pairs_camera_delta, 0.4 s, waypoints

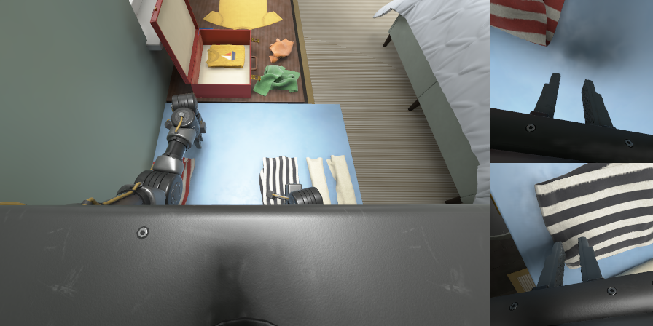R 156 142 757, -5 17 98, 1 -99 17, 20. L -194 -88 855, 3 52 85, 2 -85 52, 30. Base. Head 0 66. Camera 1618, 0 -41 -91

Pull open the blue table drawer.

R: position x=+22 y=-21 z=-26 rotation rx=-1.8 ry=-1.3 rz=-10.5 grip=+12 | L: position x=+0 y=+0 z=+0 | base forward=+0 left=+0 turn_left=+0.0
